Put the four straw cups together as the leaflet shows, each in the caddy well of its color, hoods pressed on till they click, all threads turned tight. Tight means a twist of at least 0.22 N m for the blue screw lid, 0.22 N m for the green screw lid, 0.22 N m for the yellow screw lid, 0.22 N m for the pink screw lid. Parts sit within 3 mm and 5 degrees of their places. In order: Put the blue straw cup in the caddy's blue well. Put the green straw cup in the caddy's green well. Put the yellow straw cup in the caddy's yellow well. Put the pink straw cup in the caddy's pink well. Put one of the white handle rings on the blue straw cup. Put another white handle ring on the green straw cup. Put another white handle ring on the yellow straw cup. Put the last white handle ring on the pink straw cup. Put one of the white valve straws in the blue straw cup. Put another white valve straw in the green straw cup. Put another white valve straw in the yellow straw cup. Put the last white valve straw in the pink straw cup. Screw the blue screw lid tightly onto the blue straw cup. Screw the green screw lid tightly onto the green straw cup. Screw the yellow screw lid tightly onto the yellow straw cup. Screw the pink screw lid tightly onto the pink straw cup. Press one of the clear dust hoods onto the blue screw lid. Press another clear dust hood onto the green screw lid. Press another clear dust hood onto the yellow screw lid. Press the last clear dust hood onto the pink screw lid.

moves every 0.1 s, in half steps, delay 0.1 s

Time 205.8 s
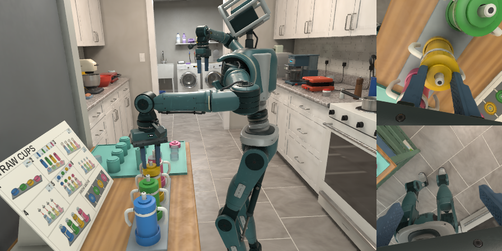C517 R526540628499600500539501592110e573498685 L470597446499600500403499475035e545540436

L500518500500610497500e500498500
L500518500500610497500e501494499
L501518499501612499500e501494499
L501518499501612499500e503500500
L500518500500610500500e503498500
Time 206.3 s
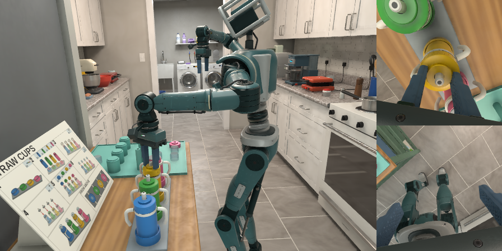C517 R526540628499600500539501592110e573498685 L470597446499600501427499568034e545539436

L500518500500610500500e500496500
L500518500500610497500e500500500
L500518500500610497500e500500500
L501518499500610497500e500498500
L501518499501610499500e500498500
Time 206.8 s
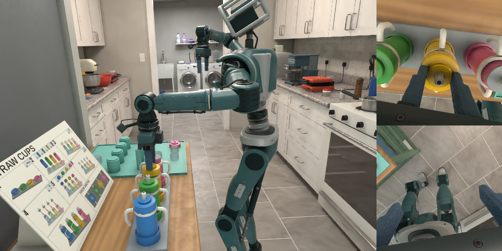C517 R526540628499600500539501592110e573498685 L469597447498600501518499598034e545538436

L501518499501610499500e500498500
L503518500499610499500e501494499
L501518499499610499500e500498500
L501516499500610497500e497500500
L501516499500610497500e497496500
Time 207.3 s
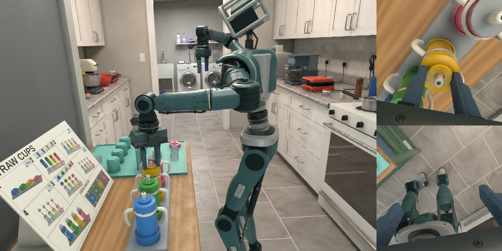C517 R526540628499600500539501592110e573498685 L470597447499600501589501546034e545538436

L503516500500610497500e497498500
L501516499500610497500e497500500
L501516499500610497500e497500500
L501516499501610499500e500498500
L501516499499612499500e500498500
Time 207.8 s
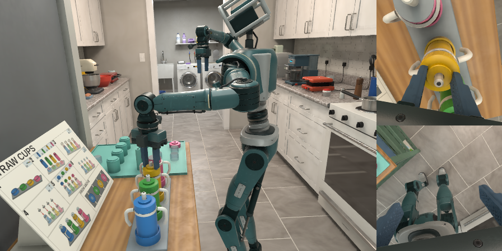C517 R526539628499600500539501592110e573498685 L470597447499600502581501442034e544537436

L501514499499606499500
L501506499500580497500
L501498499500550497500
L501496499499524499500
L501496499500508500500
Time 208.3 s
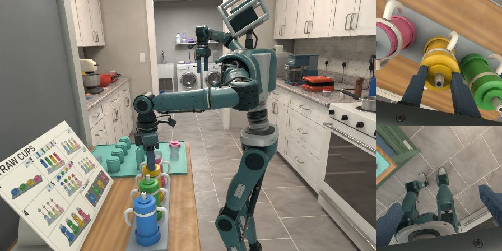C517 R525540627499600500539500592110e573498685 L470597446500600501524501403034e544536436

hold
L500500500
L500500500500500500511
hold
hold
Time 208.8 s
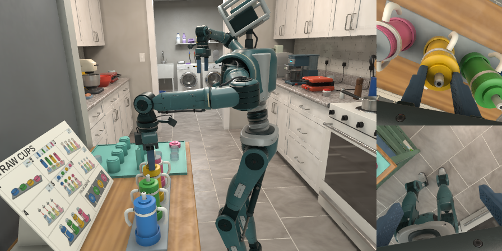C517 R525539627499600500539500592110e573497685 L470597446500600502522502403039e544536436

hold
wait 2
L500496500500454500500e500506500
L500494500499408501500
L500494500499388501500e503502500
L500498500499388501500
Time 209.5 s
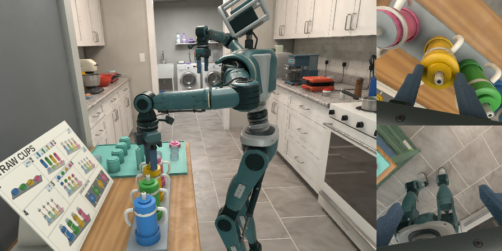C517 R525540627499600500539500592110e573498685 L470596446500600501553501415045e545537436

L500502500500386500500e500502500
L500502500501384501500
L500500500500384503500e501508501
L500500500499386501500
L499500499499386501500
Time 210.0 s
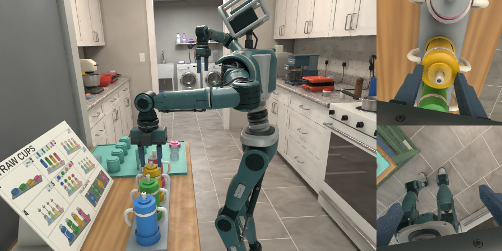C517 R525539627499600500539500592110e573498685 L470596446499600500600501504045e545537436

L500502500500384500500e497504500
L500500500500384500500
L500500500499386501500e500506500
L500500500499386501500
L500500500500386503500e500502500
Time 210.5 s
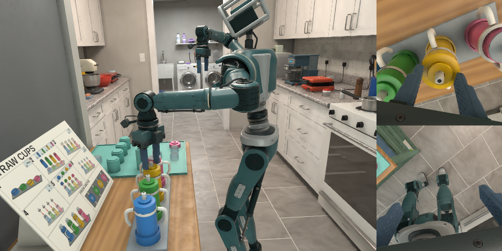C517 R525539627499600500539500592110e573498685 L470596446500600499546501589045e544538436

L500500500501384501500
L500500500500386500500e500504500
L500500500500386500500
L500500500499386501500e499508501
L501502501499384501500
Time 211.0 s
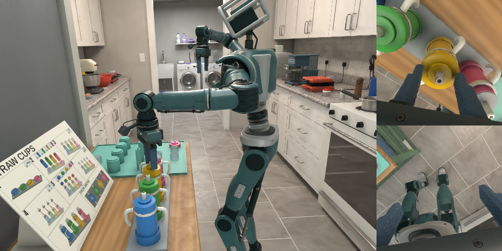C517 R525539627499600500539500592110e573498685 L470596446501600500445501584045e544538436

L500502503501384501500
L500502500501386501500e500504500
L499500499500386500500
L500502500500384500500e500506500
L500504500499386501500
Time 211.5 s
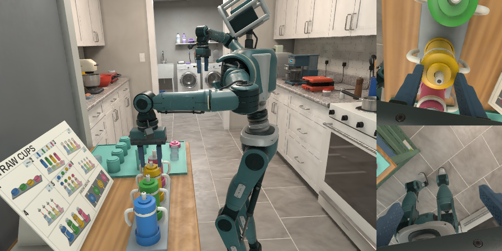C517 R525540627499600500539500592110e573498685 L470596446500600501400500503045e544539436

L500504500499386501500e504510501
L500504500501396501500
L500504500501434501500
hold
hold
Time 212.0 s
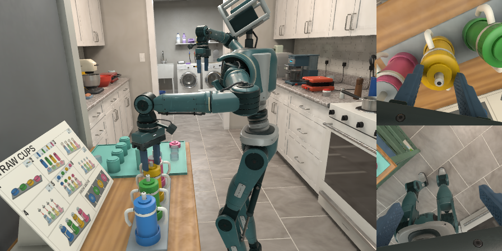C517 R525540627499600500539500592110e573497685 L470597446500600501445501417045e545540437

hold
L499500501500500500474
hold
L500500500
hold
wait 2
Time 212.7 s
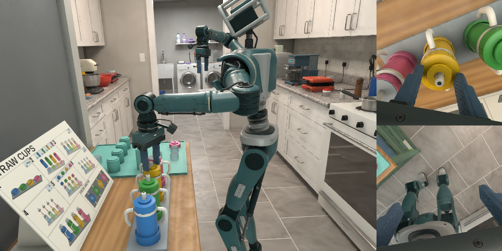C517 R525539627499600500539500592110e573497685 L470597446500600501446501416045e545540437

hold
hold
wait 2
L500510500499514501500
L500518500500534503500
L500520500501564501500e503504500
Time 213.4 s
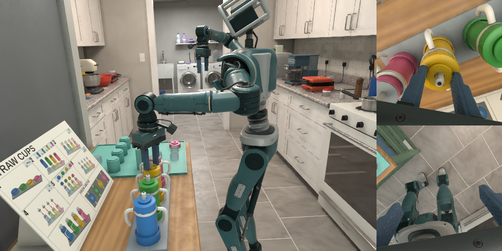C517 R525539628499600500539501592110e573497685 L470597446499600501443500418035e545540437

L500520500500590500500e500504500
L500520500500602497500e497502500
L500520500499606499500e497498500
L500520500500606500500e500498500
L500518500500606500500e500498500
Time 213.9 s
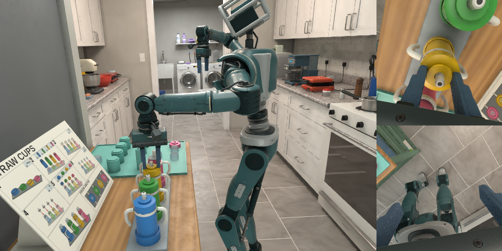C517 R526540628499600500539501592110e573498685 L470598447499600501400499492035e545540437

L500518500501606499500e497498500
L500518500501606499500e499494499
L500518500500604500500e500498500
L500518500500606500500e497498500
L500518500501606499500e500498500
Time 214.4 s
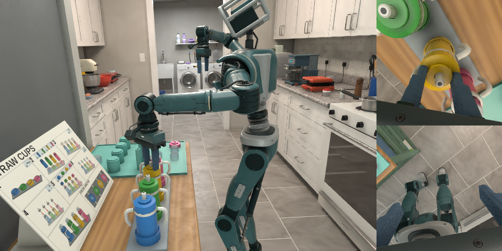C517 R526539628499600500539501592110e573498685 L470598446500600501436499577035e544539436

L501518499501606499500e500500500
L500518500501606499500e500498500
L500518500501606499500e500498500
L501518499501606499500e501494499
L501518499501606499500e500498500
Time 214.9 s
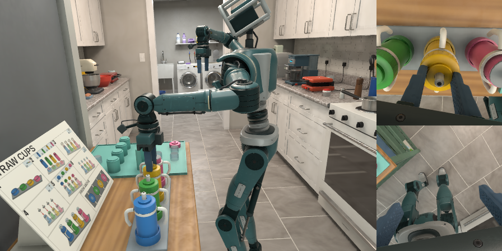C517 R526540628499600500539501592110e573497685 L470598446500600501527499596035e544538436

L500518500500606497500
L500518500500606497500
L501520499501606499500e500502500
L501520499501606499500e503506500
L501520499499606499500
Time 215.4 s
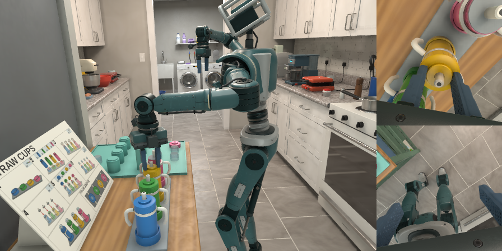C517 R526540628499600500539501592110e573498685 L470598446500600501594500533035e544537436

L500522500499606499500
L500522500499604499500e500498500
L501524499501606499500e503502500
L501524499501606499500e503502500
L500524500500602497500
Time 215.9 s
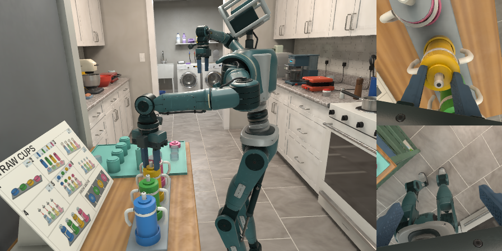C517 R526540628499600500539501592110e573498685 L470598446499600500586501449035e544537436

L500524500499578499500
L501524499501550499500
L501524499501526499500
hold
hold
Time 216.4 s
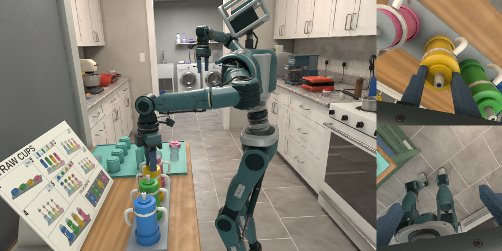C517 R526540628499600500539501592110e573498685 L470598447498600500544501410035e544536436

L501512499500502497500e503506500
L503502497500498497500
L503500497500490500500
L501500499500482500500
L500500500499478499500
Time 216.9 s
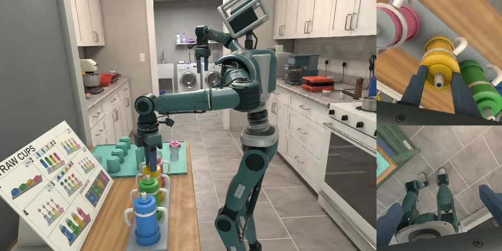C517 R525539627499600500539500592110e573498685 L470598446499600501547501412035e545537436

L500500500499480499500
L500500500500488500500
hold
hold
hold
L500500500500500500519
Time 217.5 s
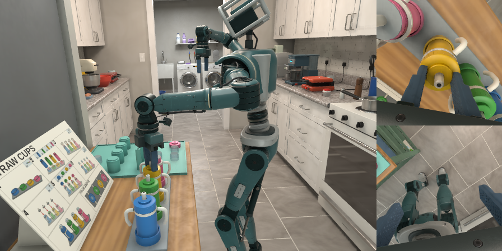C517 R525539627499600500539500592110e573498685 L470598446499600501557501418035e545536436

hold
hold
hold
hold
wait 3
L500472503500498500500
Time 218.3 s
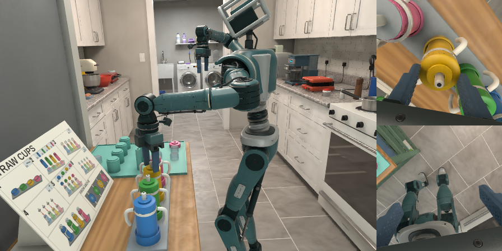C517 R525539627499600500539500592110e573498685 L470598446499600501557501418054e545536436

L502442510500494500500e503502500
L505432539500478500500e500504500
L509440570500460500500e492502500
L509466594499446501500e483500501
L509492606500440500500e475496501
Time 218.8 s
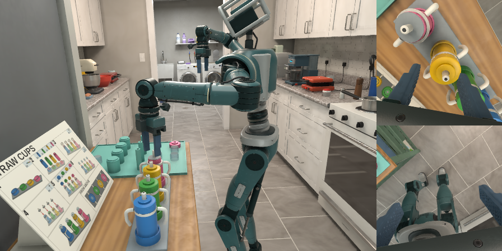C517 R525539627499600500539500592110e573498685 L471585454499600500570501428054e544537436

L511512610500438500500e465496503
L512524608500436500500e458494505
L511530607501438501500e449494508
L511532607501438501500
L511534607503438500500
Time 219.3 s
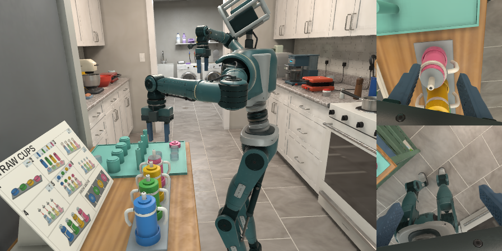C517 R525539627499600500539500592110e573498685 L474588483499600499597500477054e534535437

L512534608503438500500
L512534608501438501500
L511534607501438501500
L511532607503438500500
L512532608503438500500
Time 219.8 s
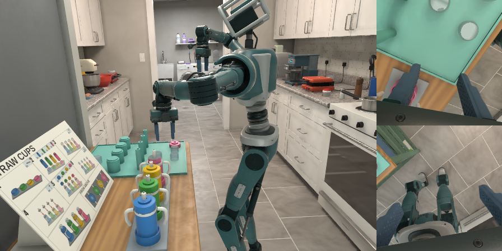C517 R525539627499600500539500592110e573498685 L478596508500600498596500527054e512533445

L512534608501438501500e403502574
L512534606501438501500e411504584
L511532607501438501500
L514534607503438500500
L512536606503440500500
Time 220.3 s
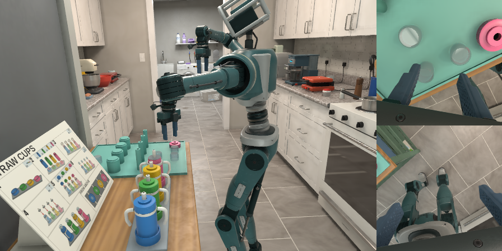C517 R525540627499600500539500592110e573498685 L482606540501600499562500578054e487535467

L511538601501442501500
L510534584501452501500
L509530559503464500500e480518560
L503518530503480500500e492508530
hold
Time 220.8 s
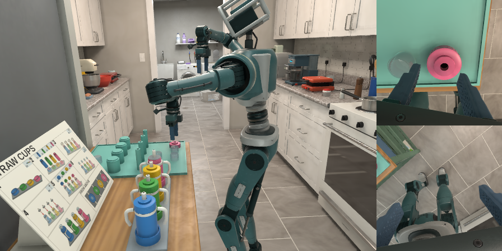C517 R525540628499600500539500592110e573498685 L485615563502600500520500598054e475542491

hold
hold
hold
L500508500
L501518499
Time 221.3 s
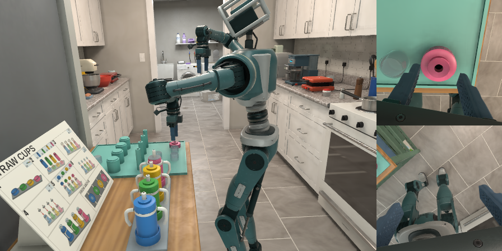C517 R525539627499600500539500592110e573498685 L485616564501600501517499599054e475542492

L501524499499500501500
L499524499
L500520500
L500514500
L500508500
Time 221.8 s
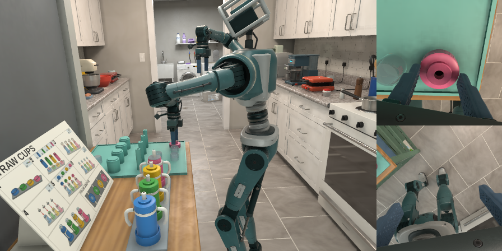C517 R525539627499600500539500592110e573498685 L485622564501600500517500599054e475545493

hold
hold
hold
L500500500500500500465
hold
hold
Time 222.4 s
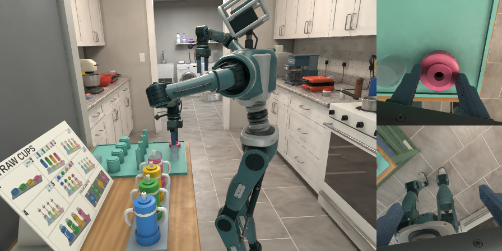C517 R525539627499600500539500592110e573498685 L485622564501600500517500599046e475546493

hold
hold
hold
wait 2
L500472500
L498442496500498500500
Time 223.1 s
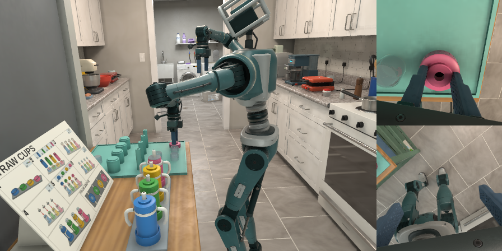C517 R525539627499600500539500592110e573498685 L485622564501600500517500599035e475546493

L495424476500482500500
L493422451500464500500
L488436424500446500500
L485456406500434500500e547472400
L485466397499428499500e559478399
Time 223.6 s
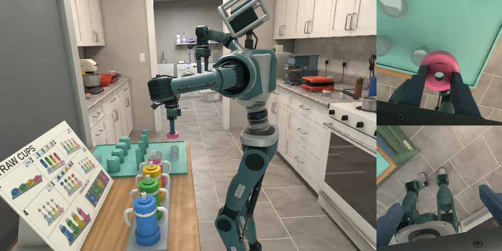C517 R525540627499600500539501592110e573498685 L483604552500600501487499599035e479538480

L484468396499426499500e570482399
L484468396500424500500
L484468396500426500500
L485468395499426499500
L485466395499426499500
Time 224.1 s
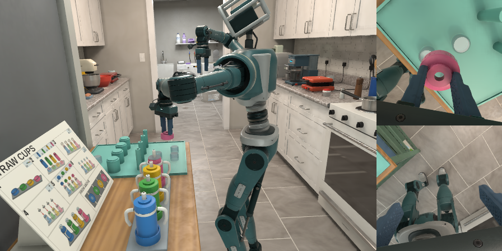C517 R525540627499600500539501592110e573498685 L478595524500600501427499568035e498533454

L484466396497426500500
L485468397497426500500
L485468397500426500500
L485468397500426500500e575506474
L485468397499426499500e566512481
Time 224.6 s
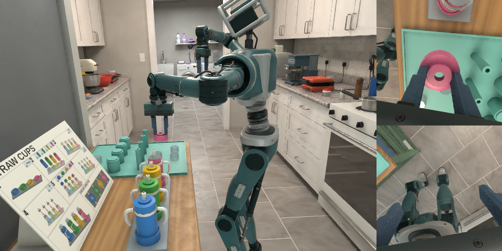C517 R525540627499600500539501592110e573498685 L474586497500600501400500504035e522533441

L485470397499426499500
L487486402499430499500
L489510411499438499500
L490534445499462501500
L496546480499486501500
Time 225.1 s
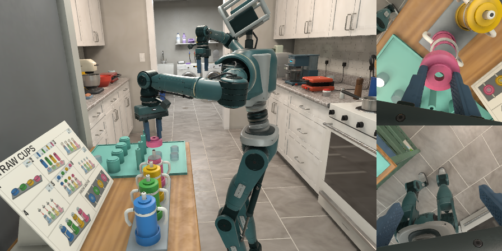C517 R525539627499600500539500592110e573498685 L470583472501600501417502445035e536534437

L499534499
hold
hold
hold
L500508500
L501514499
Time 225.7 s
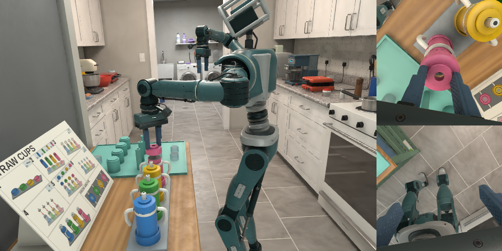C517 R525539627499600500539500592110e573498685 L470589471500600501418501443035e537534437

L501520499
L500520500
L500518500e499504501
L500516500e499508501
L500514500
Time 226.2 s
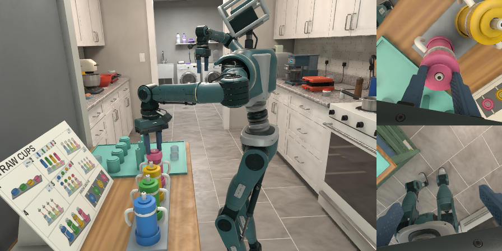C517 R525539627499600500539500592110e573498685 L470594471501600501418501443035e537534437

L500512500
hold
hold
hold
L500512500500514500500
L500520500500534500500
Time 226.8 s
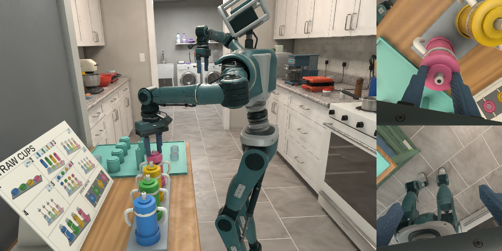C517 R525540627499600500539500592110e573498685 L470596471501600501418501443035e537534437

L500522500500564500500
L501520499499592499500
L501520499499606499500e499500501
L501520499500608497500e500506500
L501520499501608499500e500502500
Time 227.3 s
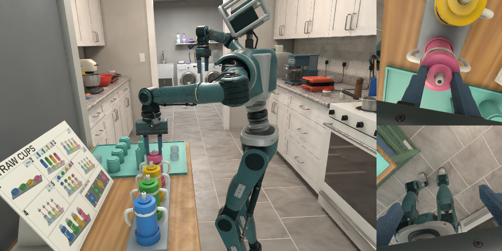C517 R526540628499600500539501592110e573498685 L470596471500600500400500503034e537533437

L500520500500610500500
L500520500500610500500
L500520500500610500500e500502503
L500520500500608500500e503506500
L500520500500610500500e500502500
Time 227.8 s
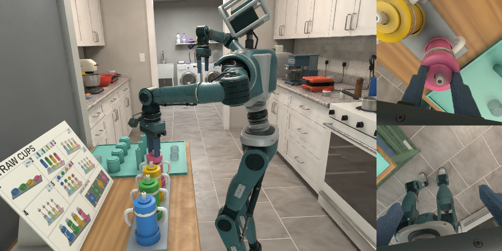C517 R526540628499600500539501592110e573498685 L470597471499600501447499585034e537533437

L501520499500610500500e501500501
L501520499500610500500e500498500
L500520500499608499500e497496500
L500520500499608499500e496500502
L501520499499608499500
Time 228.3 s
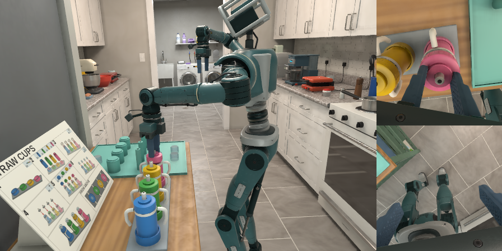C517 R526540628499600500539501592110e573498685 L470597471499600501543500590034e537533437

L501520499500610500500
L501520499500610500500e501498501
L501520499499610499500e496500502
L500520500499610499500e499502501
L500520500500608500500e497500500
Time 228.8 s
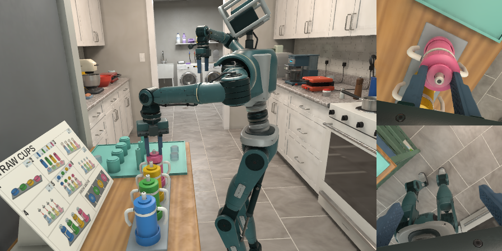C517 R526540628499600500539501592110e573498685 L470597471499600502599500514034e537533437

L500520500500608500500e497500500
L500520500500610500500e499500501
L500520500500610500500
L501520499501610499500
L501520499501610499500
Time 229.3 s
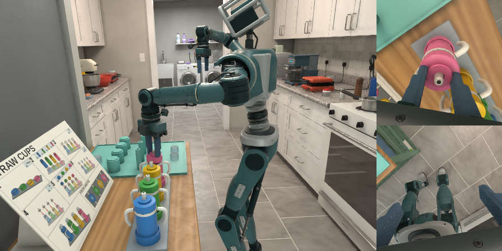C517 R526539628499600500539501592110e573498685 L470597471500600501566501425034e537533437

L503518500500604500500e499502499
L503510500500578500500e500504500
L501502499501550499500e501502499
L501500499501526499500
hold
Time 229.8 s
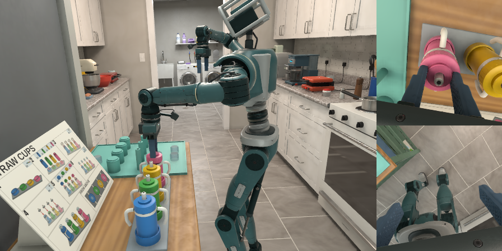C517 R525539627499600500539500592110e573498685 L470597471500600502494502400034e537533437

hold
hold
L500500500499500499511
hold
L500500500500500500500
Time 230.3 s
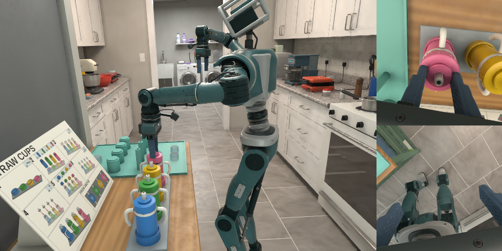C517 R525539627499600500539500592110e573498685 L470597470501600501490501401039e537533437

hold
hold
hold
L499496501500454500500
L500492500501408501500e501502499
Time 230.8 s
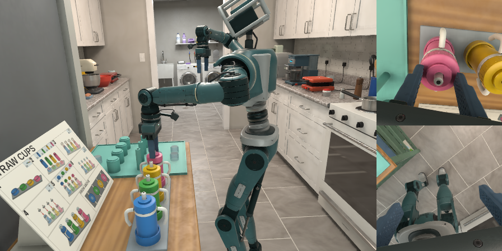C517 R525539627499600500539500592110e573498685 L470597470501600501494501400045e537533437

L500494500500390503500e506504500
L500498500499388501500
L500500500500384500500
L500502500501384501500e501502499
L500500500500386503500
